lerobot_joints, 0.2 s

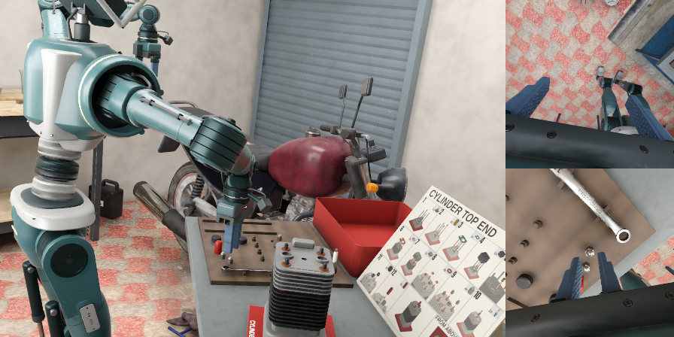R joints 66 80 -94 126 -110 71 -71, 311 -328 59, 0 0 -100, -86 -51 0, 24. L joints -9 120 26 112 123 -92 32, 356 348 372, 0 0 -100, 0 -100 0, 110. Torso joints 488. Base. Camera -396 -1345 592, 57 78 -26, 82 -56 12
{"right_j1.pos": 65.8, "right_j2.pos": 80.2, "right_j3.pos": -93.6, "right_j4.pos": 126.5, "right_j5.pos": -110.4, "right_j6.pos": 70.7, "right_j7.pos": -71.0, "right_grip.pos": 22, "left_j1.pos": -9.2, "left_j2.pos": 119.8, "left_j3.pos": 26.2, "left_j4.pos": 112.4, "left_j5.pos": 122.9, "left_j6.pos": -91.6, "left_j7.pos": 32.3, "left_grip.pos": 100, "t1.pos": 488.3, "forward.pos": 0.0, "left.pos": 0.0, "turn_left.pos": 0.0}

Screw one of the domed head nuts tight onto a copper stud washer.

{"right_j1.pos": 65.7, "right_j2.pos": 80.1, "right_j3.pos": -93.7, "right_j4.pos": 126.3, "right_j5.pos": -110.5, "right_j6.pos": 70.6, "right_j7.pos": -71.0, "right_grip.pos": 19, "left_j1.pos": -9.3, "left_j2.pos": 119.8, "left_j3.pos": 26.2, "left_j4.pos": 112.4, "left_j5.pos": 122.9, "left_j6.pos": -91.6, "left_j7.pos": 32.3, "left_grip.pos": 100, "t1.pos": 488.3, "forward.pos": 0.0, "left.pos": -0.1, "turn_left.pos": 0.0}
